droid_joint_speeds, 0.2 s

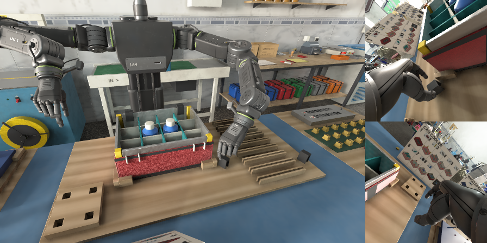R joints 119 74 -120 123 65 -60 56, 493 -296 206, 0 0 -100, 100 0 0, 32, tips 13 8 104, 13 70 105, 5 37 62, -8 34 55, -18 33 50. L joints 83 37 -103 61 125 -46 -55, 633 189 69, 0 -1 -100, -46 89 0, 22, tips 13 -15 105, 13 -63 105, 5 -37 62, -8 -34 55, -18 -33 50. Torso joints 729. Base. Camera 1034 -86 482, -82 25 -52, 28 96 1

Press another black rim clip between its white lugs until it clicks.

[0.00, 0.00, 0.00, 0.00, 0.00, 0.00, 0.00, 0.60, 0.000, 0.000, 0.000, 0.000, 0.000, 0.000, 0.000, 0.000, 0.000, 0.000, 0.000, 0.000, 0.000, 0.000, 0.000, -0.08, -0.04, -0.02, -0.08, 0.06, 0.05, -0.10, 0.72, 0.000, 0.000, 0.000, 0.000, 0.000, 0.000, 0.000, 0.000, 0.000, 0.000, 0.000, 0.000, 0.000, 0.000, 0.000, 0.000, 0.000, 0.000, 0.00]
